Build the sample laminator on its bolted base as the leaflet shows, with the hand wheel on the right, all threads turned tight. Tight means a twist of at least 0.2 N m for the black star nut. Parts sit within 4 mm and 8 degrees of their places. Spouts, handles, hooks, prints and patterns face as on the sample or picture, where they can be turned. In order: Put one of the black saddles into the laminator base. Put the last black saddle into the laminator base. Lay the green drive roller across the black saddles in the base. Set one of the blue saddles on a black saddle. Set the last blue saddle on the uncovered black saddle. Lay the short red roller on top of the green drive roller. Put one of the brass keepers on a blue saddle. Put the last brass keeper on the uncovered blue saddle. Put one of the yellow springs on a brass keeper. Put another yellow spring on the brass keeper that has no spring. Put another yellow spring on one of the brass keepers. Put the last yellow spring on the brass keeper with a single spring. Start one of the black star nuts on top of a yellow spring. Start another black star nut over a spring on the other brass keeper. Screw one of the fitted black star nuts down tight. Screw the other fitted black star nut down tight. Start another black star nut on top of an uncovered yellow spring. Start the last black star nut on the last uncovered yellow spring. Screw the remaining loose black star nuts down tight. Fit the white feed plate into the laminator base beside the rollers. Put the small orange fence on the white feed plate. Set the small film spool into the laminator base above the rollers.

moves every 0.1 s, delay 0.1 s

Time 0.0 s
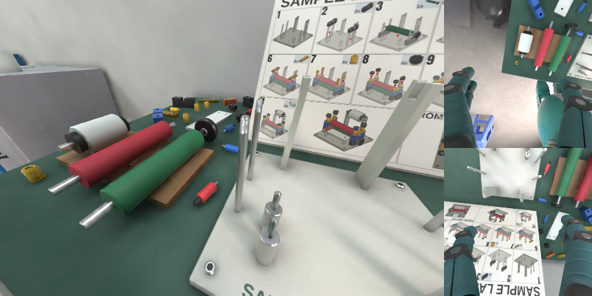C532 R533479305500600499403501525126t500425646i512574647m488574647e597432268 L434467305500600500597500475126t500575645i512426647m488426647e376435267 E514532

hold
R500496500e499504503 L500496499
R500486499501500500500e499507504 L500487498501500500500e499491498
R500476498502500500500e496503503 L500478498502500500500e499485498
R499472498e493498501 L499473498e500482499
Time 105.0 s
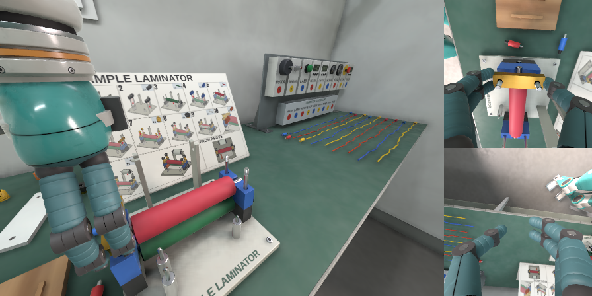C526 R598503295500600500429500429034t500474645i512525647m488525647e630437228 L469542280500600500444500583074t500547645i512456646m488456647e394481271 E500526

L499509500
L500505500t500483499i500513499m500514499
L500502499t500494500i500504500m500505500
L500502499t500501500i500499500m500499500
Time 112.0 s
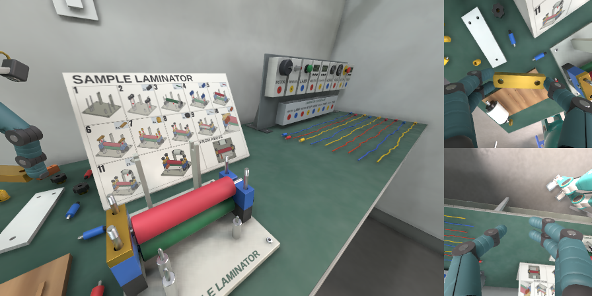C526 R598503295500600499429500429034t500474645i512525647m488525647e630437228 L431530292498600500600502492074t500547645i512456646m488456646e371467244 E500526

L550485510501517500500e529506540
L552490510500517500500e533506540
L552493510500518500500
L553495511500518499500
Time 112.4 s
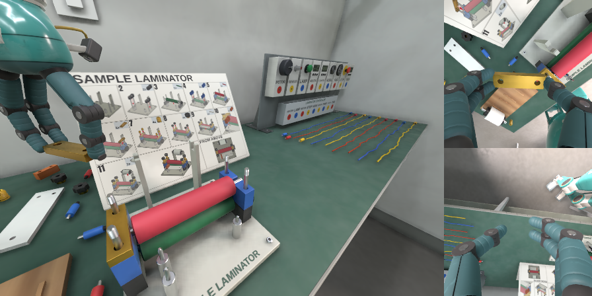C526 R598503295500600500429500429034t500474645i512525647m488525647e630438228 L452525296497600501594503466074t500547645i512456646m488456646e384470262 E500526

L553496511500517499500
L552496510500517500500
L552495510501517500500
L553495510501517499500
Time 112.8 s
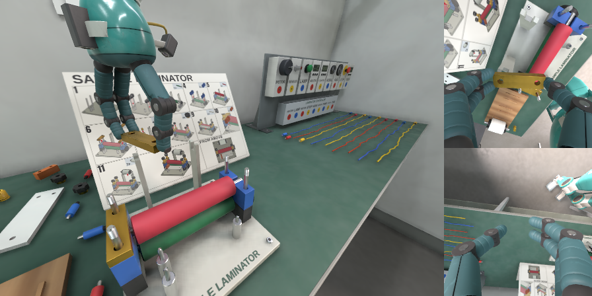C526 R598503295500600500429500429034t500474645i512525647m488525647e630437228 L475523301497600502582503443074t500547645i512456646m488456646e403472277 E500526

L552496510500517499500
L550497510500517500500
L546499509501516500500
L537506507501512499500
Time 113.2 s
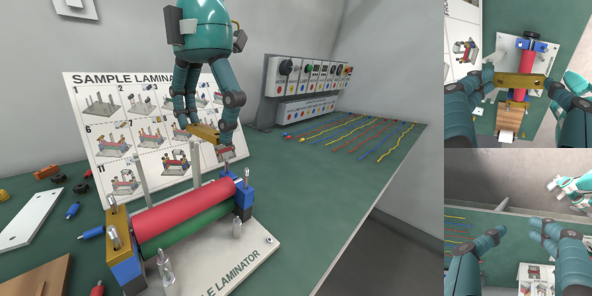C526 R598503295500600500429500429034t500474645i512525647m488525647e630437228 L498521305498600502565503424074t500547645i512456646m488456646e424472285 E500526

L526513505501508499500
L514518503500505499500
L506520501
L501516500
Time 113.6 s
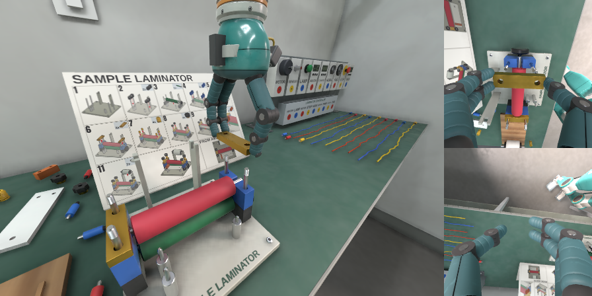C526 R598503295500600500429500429034t500474645i512525647m488525647e630437228 L507527307499600503556503417074t500547645i512456646m488456646e435474287 E500526

L500510499
hold
L500501500
hold
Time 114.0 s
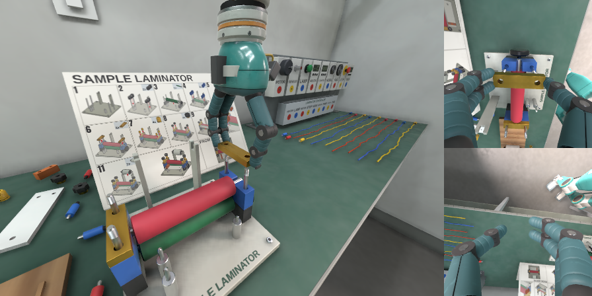C526 R598503295500600500429500429034t500474645i512525647m488525647e630438228 L508531307499600503556503417074t500547645i512456646m488456646e436477287 E500526

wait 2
L501502501
L501505502
L501509501500500499500
L501511500
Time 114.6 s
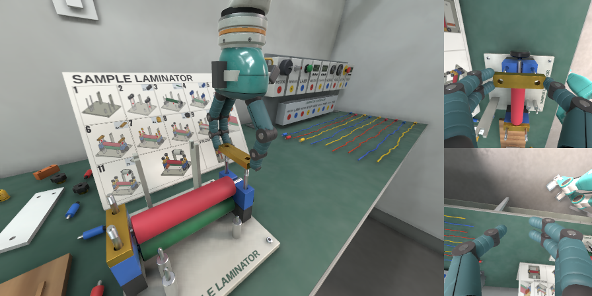C526 R598503295500600500429500429034t500474645i512525647m488525647e630437228 L508533308500600503556503417074t500547645i512456646m488456646e436478287 E500526

L500512500
L500511500
L500508500
L500505500
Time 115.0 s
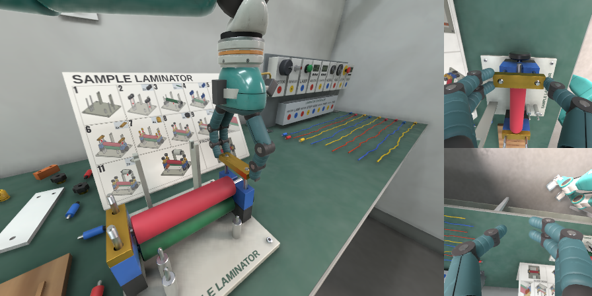C526 R598503295500600500429500429034t500474645i512525647m488525647e630437228 L508538308500600503556502417074t500547645i512456646m488456646e436481287 E500526

hold
L500502500
L500499500
hold
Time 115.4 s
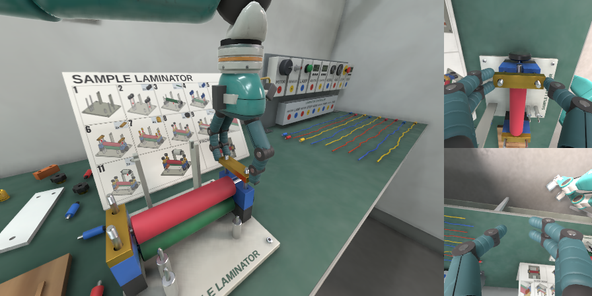C526 R598503295500600500429500429034t500474645i512525647m488525647e630437228 L508539307500600503556502417074t500547645i512456646m488456646e436482286 E500526

hold
L500503500
L500508500
L501512500
L501512500
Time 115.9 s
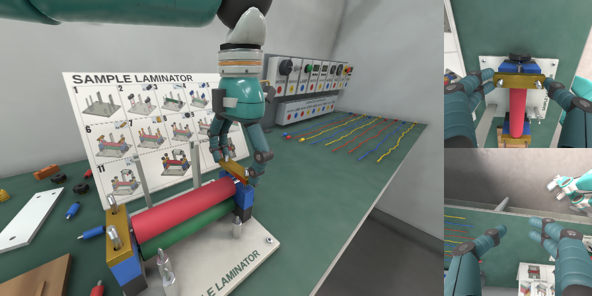C526 R598503295500600500429500429034t500474645i512525647m488525647e630437228 L508541308500600503556502417074t500547645i512456646m488456646e436483286 E500526

L500509500
L500505500t500483499i500513499m500513499
L500502500t500494500i500505500m500504500
L500501500t500501500i500499500m500499500
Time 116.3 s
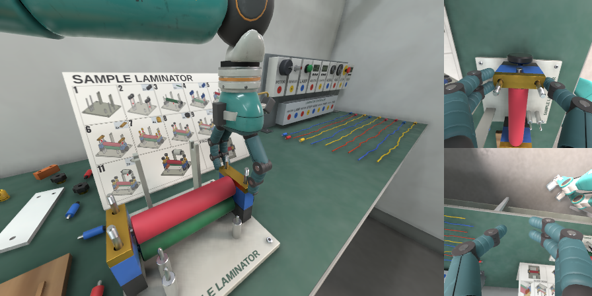C526 R598503295500600500429500429034t500474645i512525647m488525647e630437228 L508545308500600503556502417074t500547645i512456646m488456646e436485286 E500526

Lt500502500i500498500m500498500
Lt500503500i500497500m500497500
L500501500t500504500i500496500m500496500
Lt500505500i500494500m500494500
Lt500502500
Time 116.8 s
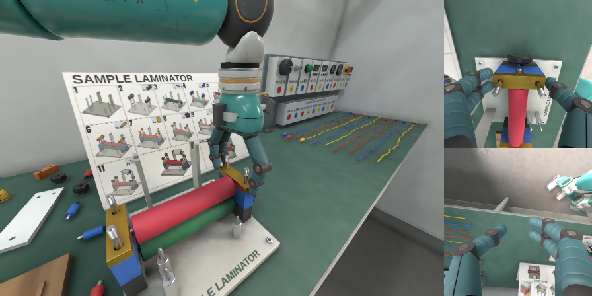C526 R598503295500600500429500429034t500474645i512525647m488525647e630437228 L508545308500600503556502417081t500551645i512453646m488453646e436485286 E500526

L500498500i500497500
L500493500t500499500
L500485500
L500475500
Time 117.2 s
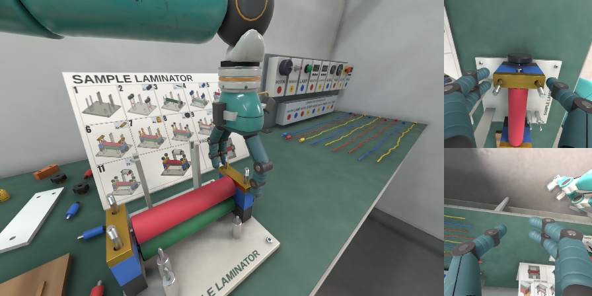C526 R598503295500600500429500429034t500474645i512525647m488525647e630437228 L508544308500600503556502417087t500553645i512449647m488449646e436484286 E500526

L499467500
L498461500
L492462500500499500500
L483469498500497500500
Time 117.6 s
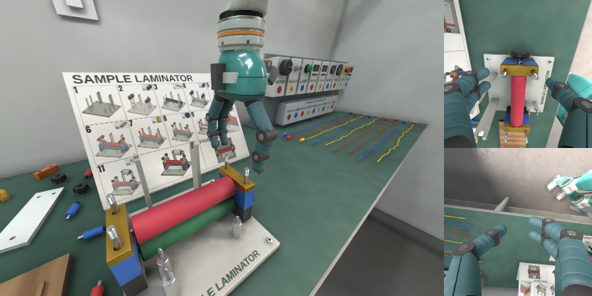C526 R598503295500600500429500429034t500474645i512525647m488525647e630437228 L508531307501600503556502417087t500553645i512449647m488448646e435477287 E500526

L471480496499495500500t500492500i500508500m500508500
L460491494499493500500t500487500i500512500m500512500
L452499493499492501500i500512500m500512500
L448502492499492501500i500512500m500512500
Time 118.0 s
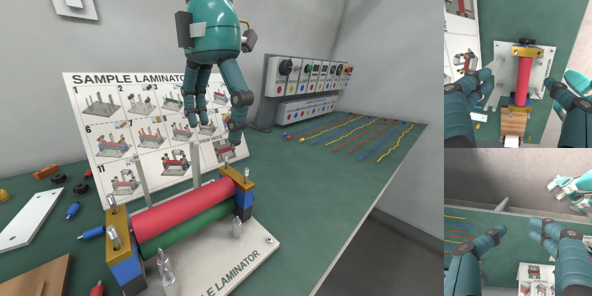C526 R598503295500600500429500429034t500474645i512525647m488525647e630438228 L496521306501600503562502421076t500547645i512454647m488454646e424472285 E500526

L446503491499492500500t500496500i500512500m500512500
L446503491500491500500t500496500i500512500m500512500
L447503492500491501500t500489500i500512500m500512500
L447504492499491501500t500488500i500512500m500512500
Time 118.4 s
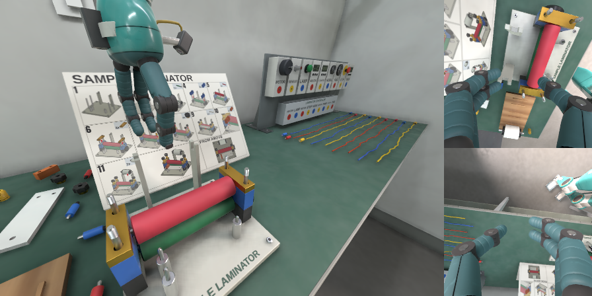C526 R598503295500600500429500429034t500474645i512525647m488525647e630438228 L473522302500600503571502430054t500539645i512468647m488468647e402472277 E500526

L448507492499491500500t500488500i500505500m500505500
L449510493499491500500t500489500i500505500m500505500
L449514493499492500500t500498500
L450518492500492500500t500493498i500508498m500508498
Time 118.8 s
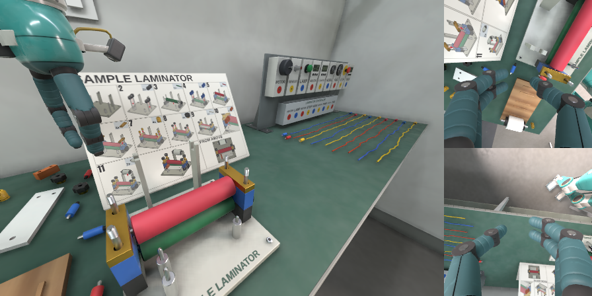C526 R598503295500600500429500429034t500474645i512525647m488525647e630438228 L450526299500600502580501440031t500526645i512477647m488477647e384472263 E500526

L451522492500491501500t500499500i500501500m500501500
L452523492499491501500t500491498i500505499m500505499
L452523493499491500500t500500501i500498501m500498501e481492466
L451523493500491500500t500497499i500503499m500503499
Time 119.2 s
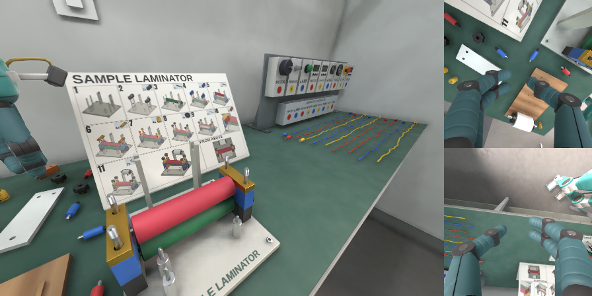C526 R598503295500600500429500429034t500474645i512525647m488525647e630438228 L429534296499600501587501451022t500521645i512482646m488481646e372471247 E500526

L451524492500492500500t500502501i500498501m500498501
L452524492500492500500
L454522493500492501500t500502501
L459519493500492501500
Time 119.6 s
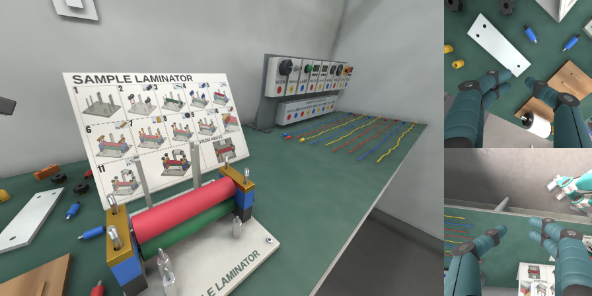C526 R598503295500600500429500429034t500474645i512525647m488525647e630438228 L408545293500600500593500463021t500520645i512482646m488481646e366468233 E500526

L468515494500494500500i500499500
L479510496500496500500
L489506498
L496502500
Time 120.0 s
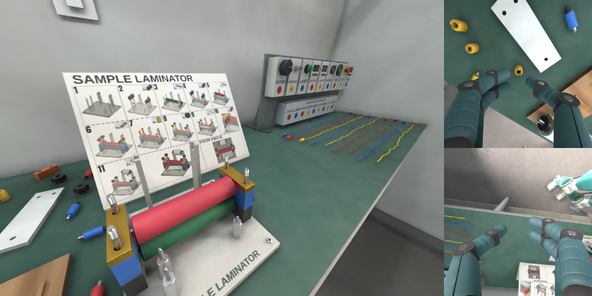C526 R598503295500600500429500429034t500474645i512525647m488525647e630438228 L394552290500600500596500472023t500521645i512480647m488481647e364466227 E500526

hold
hold
hold
L503508499
